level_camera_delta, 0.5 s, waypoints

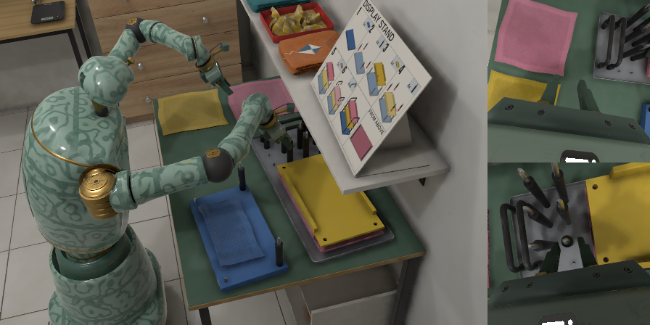R 69 1142 1343, 46 87 17, 36 0 -93, 35. L -129 1062 1567, 47 87 12, 22 1 -97, 36. Base. Camera 1237, -5 67 74, 100 7 0

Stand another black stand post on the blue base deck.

R515530506500499500500 B500500500
